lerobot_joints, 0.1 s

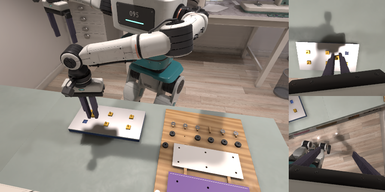R joints 118 79 -88 128 -66 110 -127, 299 -329 230, 0 0 -100, 0 -100 0, 128. L joints 100 14 -107 78 -77 79 95, 512 53 77, -1 0 -100, 57 -82 -1, 17. Torso joints 318. Base. Camera 766 479 587, -61 -42 -67, -57 82 0
{"right_j1.pos": 118.3, "right_j2.pos": 79.4, "right_j3.pos": -87.9, "right_j4.pos": 128.4, "right_j5.pos": -66.4, "right_j6.pos": 109.7, "right_j7.pos": -126.7, "right_grip.pos": 100, "left_j1.pos": 100.4, "left_j2.pos": 14.3, "left_j3.pos": -107.1, "left_j4.pos": 77.6, "left_j5.pos": -76.6, "left_j6.pos": 78.7, "left_j7.pos": 95.3, "left_grip.pos": 13, "t1.pos": 318.4, "forward.pos": 0.0, "left.pos": 0.0, "turn_left.pos": 0.0}

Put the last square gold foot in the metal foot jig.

{"right_j1.pos": 118.4, "right_j2.pos": 79.4, "right_j3.pos": -87.9, "right_j4.pos": 128.4, "right_j5.pos": -66.3, "right_j6.pos": 109.7, "right_j7.pos": -126.7, "right_grip.pos": 100, "left_j1.pos": 97.7, "left_j2.pos": 7.6, "left_j3.pos": -106.2, "left_j4.pos": 68.0, "left_j5.pos": -77.0, "left_j6.pos": 78.9, "left_j7.pos": 85.5, "left_grip.pos": 0, "t1.pos": 318.4, "forward.pos": -0.2, "left.pos": 0.0, "turn_left.pos": 0.0}
